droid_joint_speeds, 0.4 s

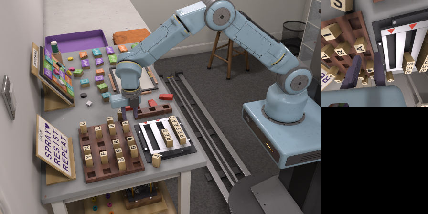R joints 4 44 2 81 -19 65 -112, 654 -31 71, 0 1 -100, -100 -3 0, 28. Torso joints 504. Base. Camera 779 939 794, -18 -79 -58, -97 25 -3

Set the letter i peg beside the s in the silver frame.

[0.12, 0.42, -0.01, -0.84, -0.17, 0.50, -0.32, 0.60, 0.000, 0.000, 0.000, 0.000]
